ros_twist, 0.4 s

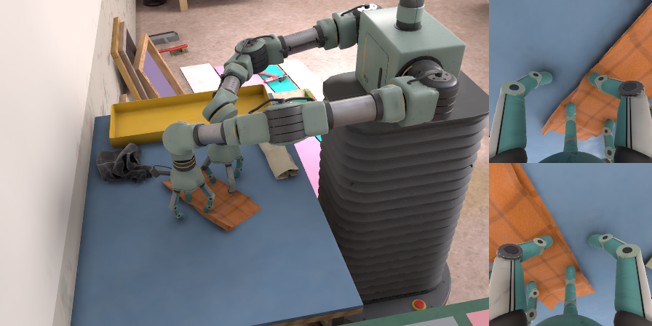R 539 38 15, 0 1 -100, -93 37 0, 64, tips 0 -40 146, 35 20 147, -34 20 146. L 650 126 15, 0 0 -100, 15 -99 0, 64, tips 0 40 146, 35 -21 147, -35 -19 147. Base. Camera 619 1151 961, -10 -78 -62, -98 16 -5

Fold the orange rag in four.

right_twist: {linear: {x: 0.003, y: 0.004, z: 0.000}, angular: {x: 0.00, y: 0.00, z: 0.00}}
right_gripper: {position: 0.051}
right_thumb: {thumb_x: 0.000, thumb_y: 0.021, thumb_z: 0.000}
right_index: {index_x: -0.015, index_y: -0.008, index_z: 0.000}
right_middle: {middle_x: 0.015, middle_y: -0.007, middle_z: -0.001}
left_twist: {linear: {x: -0.004, y: -0.004, z: -0.003}, angular: {x: 0.00, y: 0.00, z: 0.00}}
left_gripper: {position: 0.049}
left_thumb: {thumb_x: 0.000, thumb_y: -0.021, thumb_z: 0.002}
left_index: {index_x: -0.021, index_y: 0.012, index_z: 0.000}
left_middle: {middle_x: 0.017, middle_y: 0.009, middle_z: 0.001}
cmd_vel: {linear: {x: 0.000, y: 0.000}, angular: {z: 0.000}}
